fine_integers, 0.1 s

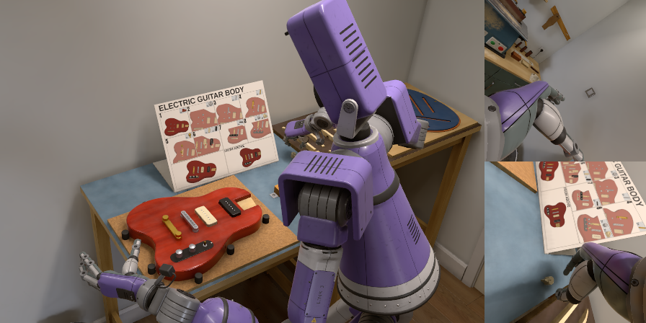R 381 -538 54, 7 -43 -90, 98 19 -1, 18, tips 15 24 124, 15 71 126, 6 43 74, -10 40 66. L 430 432 309, 72 -70 0, -69 -71 12, 96, tips 15 12 123, 21 -106 124, 4 -106 125, -13 -107 122. Base. Camera -190 1085 1181, 35 -73 -58, -88 -47 5
38132,-53767,5407,17591,21479,-4154,1766,1468,2416,12418,1485,7054,12568,625,4311,7422,-983,4017,6601,43041,43185,30912,17705,-5929,16927,9600,1504,1198,12309,2111,-10565,12424,397,-10618,12530,-1254,-10691,12154,0,0,0

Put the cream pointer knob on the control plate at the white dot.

38352,-53512,3499,17546,21582,-3980,1787,1480,2418,12419,1468,6991,12558,620,4317,7438,-981,3980,6592,43049,43182,30897,17703,-5925,16926,9600,1501,1195,12309,2112,-10563,12425,395,-10616,12531,-1257,-10692,12153,0,1,0
